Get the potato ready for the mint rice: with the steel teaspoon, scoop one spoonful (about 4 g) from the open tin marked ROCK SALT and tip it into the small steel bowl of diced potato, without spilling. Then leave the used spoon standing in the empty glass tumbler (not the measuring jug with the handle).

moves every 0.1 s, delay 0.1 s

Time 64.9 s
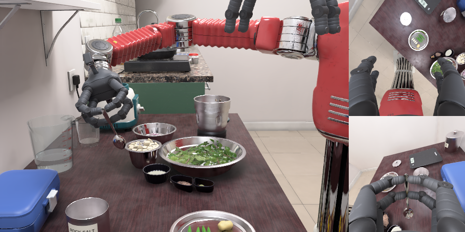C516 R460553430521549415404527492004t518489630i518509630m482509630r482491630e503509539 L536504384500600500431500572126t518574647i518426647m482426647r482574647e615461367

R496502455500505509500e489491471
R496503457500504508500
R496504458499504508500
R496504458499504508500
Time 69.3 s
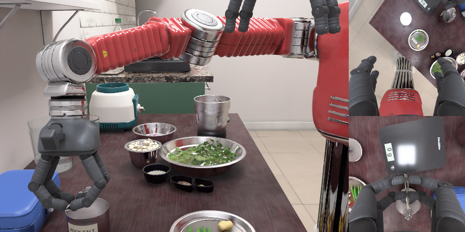C516 R455574377501598479400501502004t518489631i518509630m482509630r482491630e511511450 L536504385500600500431500572126t518574647i518426647m482426647r482574647e615461367

hold
hold
hold
hold
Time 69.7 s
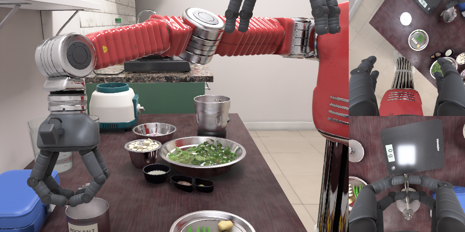C516 R455573377501598479400501502004t518489630i518509630m482509630r482491630e511510450 L536504384500600500431500572126t518574647i518426647m482426647r482574647e615461367

hold
R500498504501501500500
R500499508501502500500
R500499515502504500500
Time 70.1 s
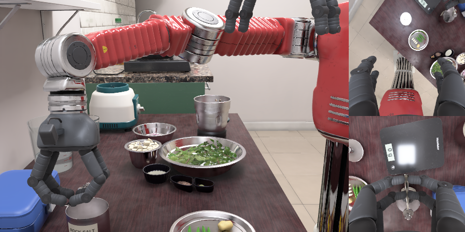C516 R455573378501598480400501503004t518489631i518509630m482509630r482491630e511510450 L536504384500600500431500572126t518574647i518426647m482426647r482574647e615461367

R500499522503507500500
R500499529503509500500
R501500534503510499500
R500500537504511499500e487488536
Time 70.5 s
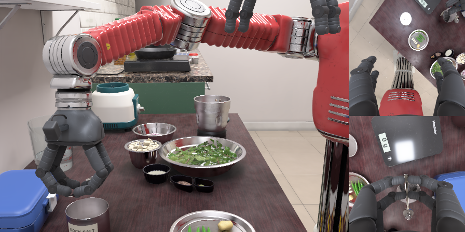C516 R455574388498599484401501514004t518489630i518509630m482509630r482491630e504503462 L536504384500600500431500572126t518574647i518426647m482426647r482574647e615461367

R500500536504511500500e488494535
R499499535504511500500
R499500535504510499500
R500500536504510499500e493498529
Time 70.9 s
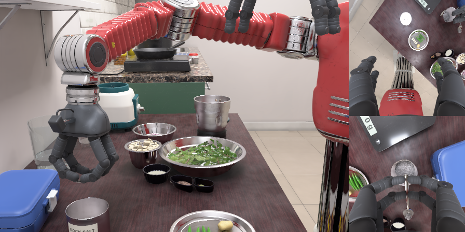C516 R454574404497599490405500530004t518489630i518509630m482509630r482491630e499499477 L536504384500600500431500572126t518574647i518426647m482426647r482574647e615461367

R500501537504511499500e493502529
R500501535504511499500
R500501533504510499500
R501503533504509498500
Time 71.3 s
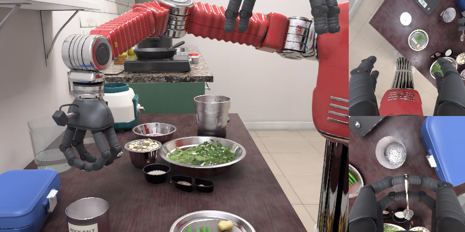C516 R454576420497600496411499545004t518489630i518509630m482509630r482491630e496498490 L536504385500600500431500572126t518574647i518426647m482426647r482574647e615461367

R500502534503509498500e497505525
R499502533503509498500e498506525
R500503532503509498500e499505522
R501503531503509498500e500502520
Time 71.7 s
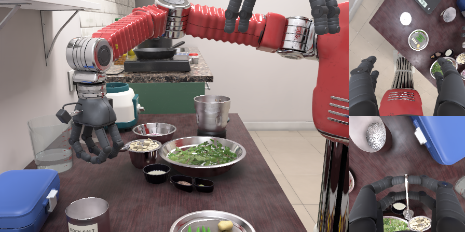C516 R453577434499600501418499557004t518489630i518509630m482509630r482491630e495499501 L536504385500600500431500572126t518574647i518426647m482426647r482574647e615461367

R501505532504509498500
R500503532503509498500e501506523
R501504531503508497500e501512523
R500504532503508497500e502509521
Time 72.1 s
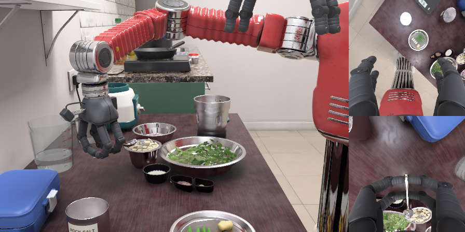C516 R453580448503600505426498567004t518489630i518509630m482509630r482491630e496500510 L536504385500600500431500572126t518574647i518426647m482426647r482574647e615461367

R500504531503509498500e503504520
R501504531503509498500e504502519
R501503531502508498500
R501503529502508498500
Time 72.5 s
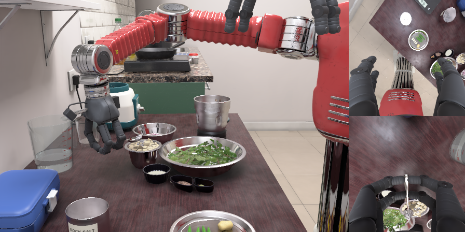C516 R453582462507599509436498576004t518489630i518509630m482509630r482491630e497503519 L536504385500600500431500572126t518574647i518426647m482426647r482574647e615461367

R500502524502507498500
R501501516502504498500
R501501511502502499500
R501500505501501500500
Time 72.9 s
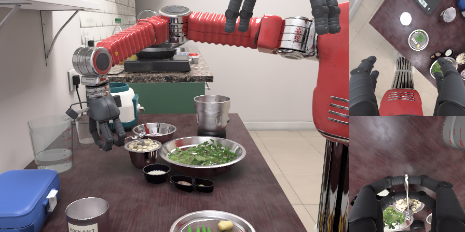C516 R453584471510599510442498582004t518489630i518509630m482509630r482491630e498504526 L536504385500600500431500572126t518574647i518426647m482426647r482574647e615461367

Rt500505497i499493496m499493495r499508494
R500498501
hold
hold
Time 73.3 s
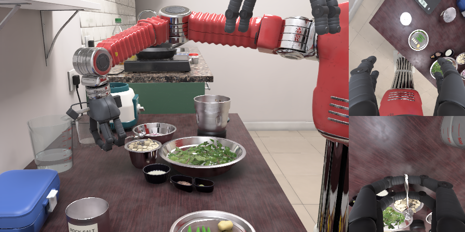C516 R453584471510599511443497582004t518490630i518509630m482509630r482491630e498505526 L536504385500600500431500572126t518574647i518426647m482426647r482574647e615461367

R501498500
hold
hold
R501497500496500500500
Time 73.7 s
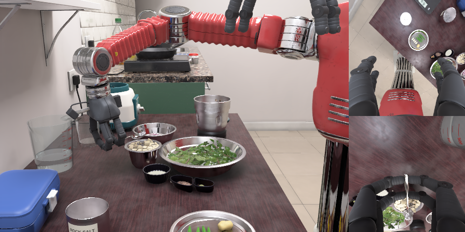C516 R453584471510599511443497582004t518490630i518509630m482509630r482491630e498505526 L536504385500600500431500572126t518574647i518426647m482426647r482574647e615461367

R501494500491500501500
R500491502487499502500i499492496m499493496r499508495
R500489501484498503500
R501489501482499503500
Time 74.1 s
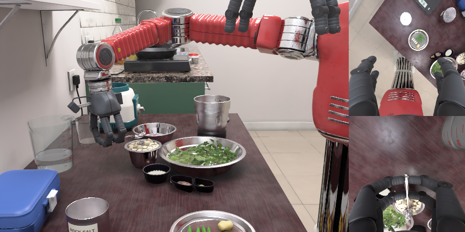C516 R453581471508600496442508581004t518490630i518509630m482509630r482491630e500506533 L536504385500600500431500572126t518574647i518426647m482426647r482574647e615461367

R501489500482499503500
R501490501482498503500
R501490501482498503500
R501489501482498502500
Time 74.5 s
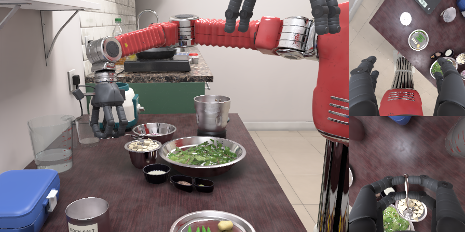C516 R453577470505595470439526575004t518490630i518509630m482509630r482491630e506509546 L536504385500600500431500572126t518574647i518426647m482426647r482574647e615461367

R503489502482496502500
R504489503482495502500
R505489504483494502500
R505490504483493502500
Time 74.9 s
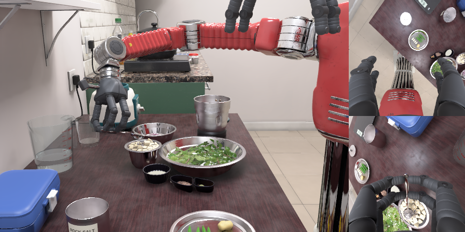C516 R454573470504584446434543562004t518490630i518509630m482509630r482491630e512513555 L536504385500600500431500572126t518574647i518426647m482426647r482574647e615461367

R505490503483493501500
R505489503483494501500
R505490504483493502500
R506491505483492503500
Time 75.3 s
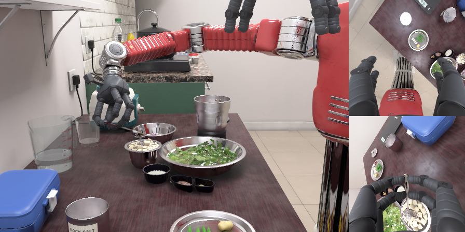C516 R456568471509568427428555542004t518490630i518509630m482509630r482491630e517516561 L536504385500600500431500572126t518574647i518426647m482426647r482574647e615461367

R506491505484491503500
R506491505485490503500
R507492505486490503500
R507492505485490503500
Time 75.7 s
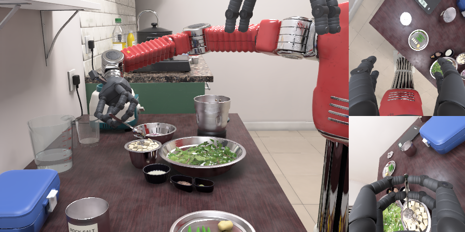C516 R459565473518550415421559518004t518490630i518509630m482509630r482491630e518517563 L536504385500600500431500572126t518574647i518426647m482426647r482574647e615461367

R507492505485490503500
R506493505486490503500
R505493504488492503500
R504495503492495502500i499492496m499493496r499508496
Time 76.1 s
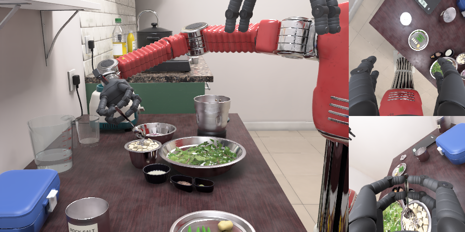C516 R462561475528532410418556494004t518490630i518509630m482509630r482491630e517517561 L536504385500600500431500572126t518574647i518426647m482426647r482574647e615461367

hold
hold
hold
hold
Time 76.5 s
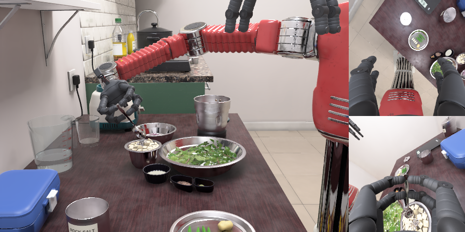C516 R463560475531528409417555489004t518490630i518509630m482509630r482491630e516517560 L536504385500600500431500572126t518574647i518426647m482426647r482574647e615461367

hold
hold
hold
hold
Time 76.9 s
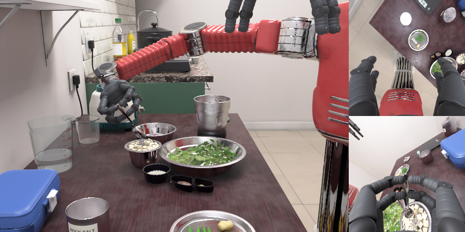C516 R463560475531528409417555489004t518490630i518509630m482509630r482491630e516517560 L536504385500600500431500572126t518574647i518426647m482426647r482574647e615461367

hold
hold
hold
R501493500500499501500
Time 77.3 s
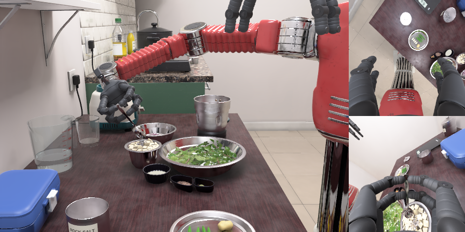C516 R463560475531528409417555489004t518490630i518509630m482509630r482491630e516517560 L536504385500600500431500572126t518574647i518426647m482426647r482574647e615461367

R500486501500500501500
R498477505501502501500
R494471511503506503500
R484476521504513506500
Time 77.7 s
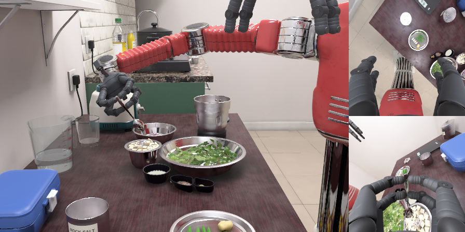C516 R462554476529530409416554491004t518490630i518510630m482509630r482491630e517517562 L536504384500600500431500572126t518574647i518426647m482426647r482574647e615461367

R476485530506519509500
R473491535507522509500
R472492535507522509500e525510518
R473493534507522510500e522508516
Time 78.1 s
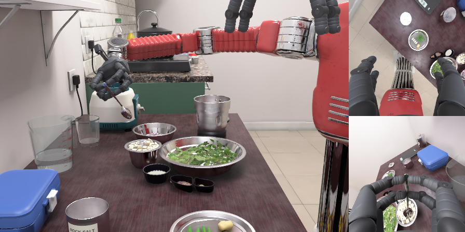C516 R450548489498540408412542520004t518490630i518510630m482509630r482491630e527519571 L536504385500600500431500572126t518574647i518426647m482426647r482574647e615461367

R473494534506523510500
R474497534506523509500
R474498534506523509500
R474500533507523508500
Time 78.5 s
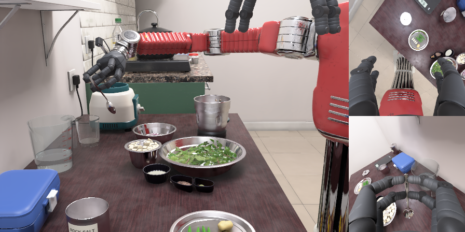C516 R437547504462545420420526553004t518490630i518510630m482509630r482491630e536521577 L536504385500600500431500572126t518574647i518426647m482426647r482574647e615461367

R474501533507524508500
R474503532506524508500e508492505
R476504532505523507500i499492495m499492495r499507495e505487503
R481503526504518506500i499492495m499492495r499507495
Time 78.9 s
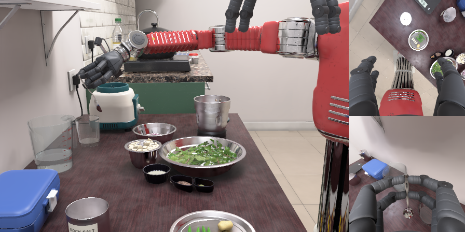C516 R424548519431546443441512580004t518490630i518510630m482509630r482491630e541518580 L536504385500600500431500572126t518574647i518426647m482426647r482574647e615461367

R485502519504514505500i499492495m499493496r499507496
R487502516504513504500i499492495m499493496r499507496
R489502514503511503500i499492495m499493496r499507496
R492501512502508503500i499492495m499493496r499507496
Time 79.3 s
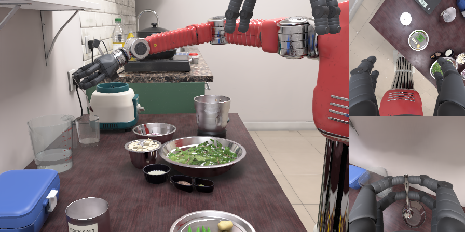C516 R417549528418543462459503591004t518490630i518510630m482509630r482491630e541510580 L536504385500600500431500572126t518574647i518426647m482426647r482574647e615461367

R495499508501505502500i499492495m499493496r499507496
Ri499492495m499493496r499507496
R500499501500501500500i499492495m499493496r499507496
Ri499492495m499493496r499507496
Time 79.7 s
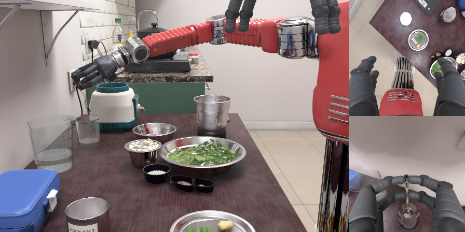C516 R415550530415542467465501594004t518490630i518510630m482509630r482491630e540510579 L536504385500600500431500572126t518574647i518426647m482426647r482574647e615461367

Ri499492495m499493496r499507496
Ri499492495m499493496r499507496
R500502501i499492495m499493496r499507496
R500507502i499492495m499493496r499507496
R501515502i499492495m499493496r499507496
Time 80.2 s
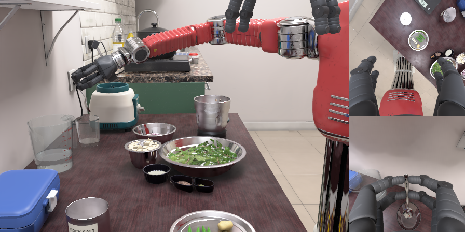C516 R415550530415542468465501594004t518490630i518510630m482509630r482491630e540510579 L536504385500600500431500572126t518574647i518426647m482426647r482574647e615461367

R502523502499499501500i499492495m499493496r499507496
R504528503i499492495m499493496r499507496
R505529503499500502500i499492495m499493496r499507496
R505525502i499492495m499493496r499507496
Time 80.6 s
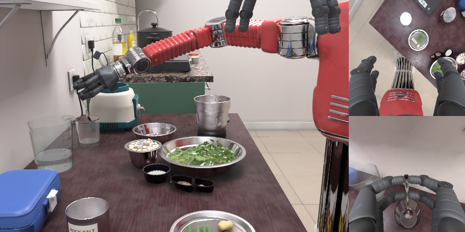C516 R415560531415541467464501593004t518490630i518510630m482509630r482491630e539513579 L536504385500600500431500572126t518574647i518426647m482426647r482574647e615461367

R504520501i499492495m499493496r499507496
R503516501i499492495m499493496r499507496
R503513501i499492495m499493496r499507496
R503511501i499492495m499493496r499507496
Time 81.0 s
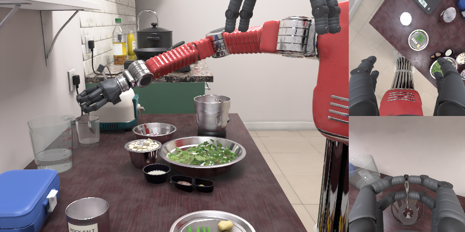C516 R417570532414539467464501593004t518490630i518510630m482509630r482491630e541522579 L536504385500600500431500572126t518574647i518426647m482426647r482574647e615461367

R502509501i499492495m499493496r499507496
R501505501i499492495m499493496r499507496
Ri499492495m499493496r499507496
Ri499492495m499493496r499507496
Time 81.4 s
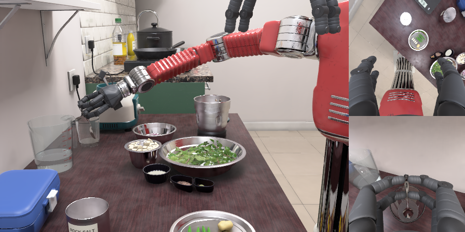C516 R417574532414539467464501593004t518490630i518510630m482509630r482491630e541525579 L536504385500600500431500572126t518574647i518426647m482426647r482574647e615461367

Ri499492495m499493496r499507496
Ri499492495m499493496r499507496
Rt500502499i499496498m499497498r499503498
R501499500t500499500i500500501m500501500r500500501
Ri500501500r500499500
Rt500499500m500501500
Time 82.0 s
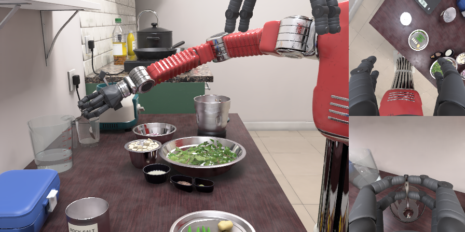C516 R418574532414539467464501593004t518489630i518510631m482510630r482491631e541525579 L536504385500600500431500572126t518574647i518426647m482426647r482574647e615461367

Rt500498500i500502500m500502500r500498500
Rt500495500i500505500m500505500r500494500
Rt500493500i500508500m500508500r500491500
Rt500492501i500509500m500509500r500490500
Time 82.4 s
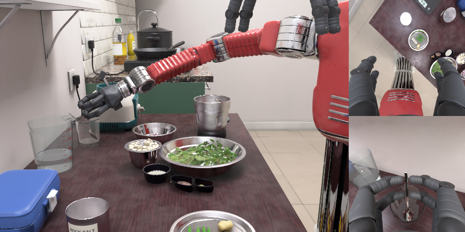C516 R418574532414539467464501593012t518485630i518513631m482513630r482487631e541525579 L536504385500600500431500572126t518574647i518426647m482426647r482574647e615461367

Rt500495500i500507500m500507500
hold
hold
hold
hold
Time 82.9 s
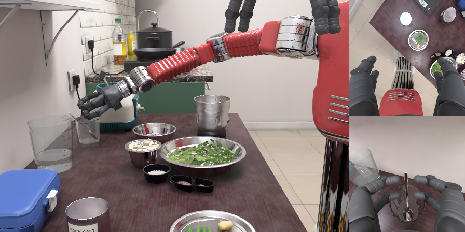C516 R418574532414539467464501593026t518479630i518521631m482521630r482479631e541525579 L536504385500600500431500572126t518574647i518426647m482426647r482574647e615461367

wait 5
R502496501
R506493503500500501500
R511489505
R516484506
R518477507
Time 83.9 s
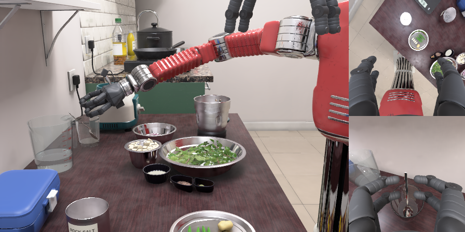C516 R420572533414538467464501593026t518479630i518521631m482521630r482479631e544525581 L536504385500600500431500572126t518574647i518426647m482426647r482574647e615461367

R518471508
R518465507
R519460507
R517461506
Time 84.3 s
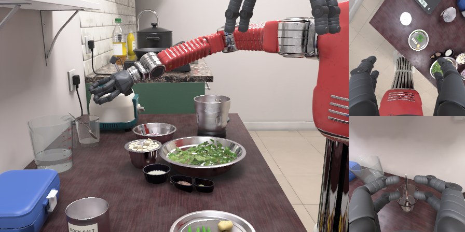C516 R428560536414539467464501593026t518479630i518521631m482521630r482479631e552516585 L536504385500600500431500572126t518574647i518426647m482426647r482574647e615461367

R514465506
R510474504
R507483502
R503491502
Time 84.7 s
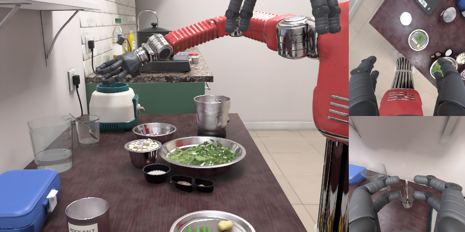C516 R434546538414539467464501593026t518479630i518521631m482521630r482479631e559502586 L536504385500600500431500572126t518574647i518426647m482426647r482574647e615461367

R501496501
hold
hold
hold
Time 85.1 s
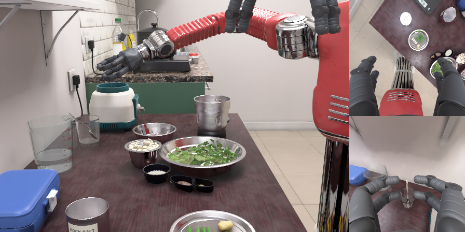C516 R435544539414539467464501593026t518479630i518521631m482521630r482479631e560499586 L536504385500600500431500572126t518574647i518426647m482426647r482574647e615461367

hold
hold
hold
hold
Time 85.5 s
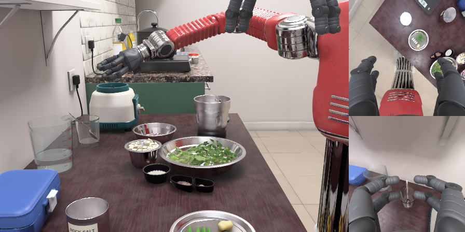C516 R435544539414538467464501593026t518479630i518521631m482521630r482479631e560499586 L536504385500600500431500572126t518574647i518426647m482426647r482574647e615461367

hold
hold
hold
hold
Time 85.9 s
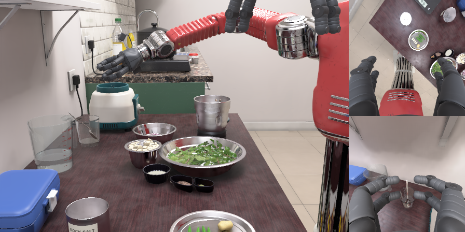C516 R435544539414538467464501593026t518479630i518521631m482521630r482479631e560499586 L536504385500600500431500572126t518574647i518426647m482426647r482574647e615461367

done
